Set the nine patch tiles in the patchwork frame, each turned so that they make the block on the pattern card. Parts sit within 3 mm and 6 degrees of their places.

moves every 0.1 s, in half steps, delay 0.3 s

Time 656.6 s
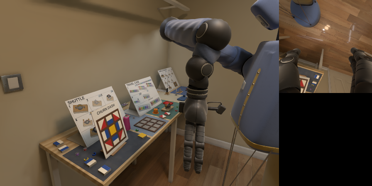C517 R537583366501600500472500404152t500408677i515590678m485590678e537482473

R503498501
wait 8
Rt500501500i500499500m500499500
R497500503500498500500t500509500i500491500m500491500e502494504
R490504507500494500500t500512500i500488500m500488500e507480506
R484506509500492500500t500511499i500489499m500489499e512468508
R479508512500490500500t500508499i500490499m500490499e516462506
R473510517500488500500t500506500i500489500m500489500e517462508
R467512519500486500500t500506500i500488500m500488500e508478514
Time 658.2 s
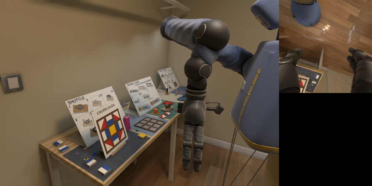C517 R535584367501600500475500403138t500419677i515579679m485579679e539477473

R462516522498484501500t500506500i500488500m500488500e498498516
R456520524498482501500t500507500i500488500m500488500
R451522527500478500500t500508500i500488500m500488500
R449522528501478502500t500509500i500488500m500488500
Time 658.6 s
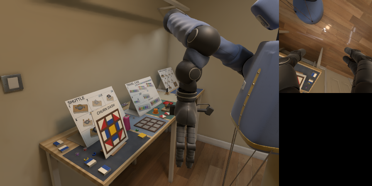C517 R527588371501600500487500401113t500428677i515564678m485564678e541472475

R449522528501478502500t500509500i500488497m500488497
R449522528500476500500t500509500i500488491m500488491
R449522528498476501500t500510500i500487485m500487485
R449522528499478503500t500510500i500495493m500495493e488522517
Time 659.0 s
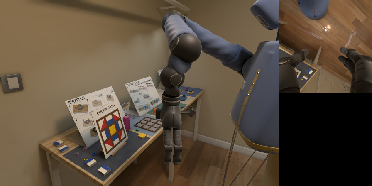C517 R517593377501600500501500400091t500437677i515551678m485551678e540474478

R449522528501478502500t500511495i500496493m500496493
R449524528501478502500t500512489
R449522528501478502500t500512484
R449522528501478502500t500511495i500496498m500496498
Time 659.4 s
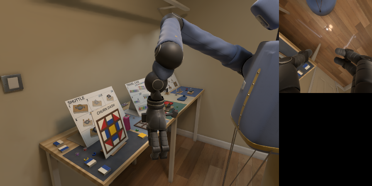C517 R505598383501600500519500402065t500449677i515537666m485537666e538478481

R449522528499478503500t500499501i500501500m500501500
R449524528498478501500t500499498i500501500m500501500e496510502
R447524528500478500500t500504498i500497499m500497499
R449522528501478502500t500512496i500491497m500491497
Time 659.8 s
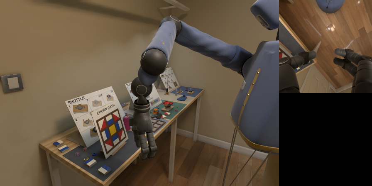C517 R493604389501600500536500407046t500465664i515533662m485533662e537480482

R451522527501476502500t500499497i500501500m500501500
R449524528499476503500
R449524528499478503500
R451524527501480502500e488532499
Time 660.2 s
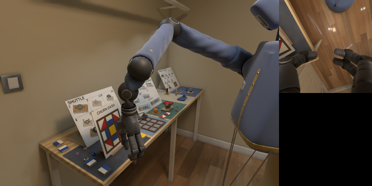C517 R481610395501600500552500414037t500470662i515529660m485529660e536482481

R453524523501480502500e485542500
R455524522501480502500i500501500m500501500e488538497
R459522521501482502500e488540499
R464522518501484502500e487544501
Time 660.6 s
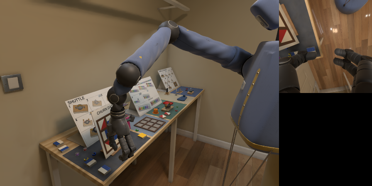C517 R469616401501600500566499425049t500463660i515535661m485535661e534488481

R468522517501486502500e486548504
R474522514501488502500
R477522513500490500500
R482520508498492501500e492534497
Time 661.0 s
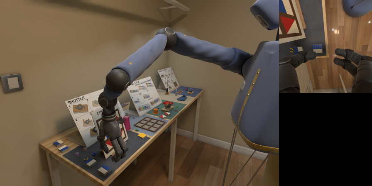C517 R460622406500600500575500434050t500463660i515535661m485535661e531497481

R488520508499494503500e490538502
R492520506501494502500e493536499
R495514502e496526495
R500514500
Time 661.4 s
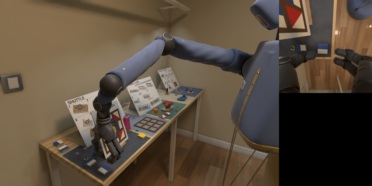C517 R455627408501600499580499440050t500463660i515535661m485535661e529503481

R502510499
R503506501
R501500502
hold
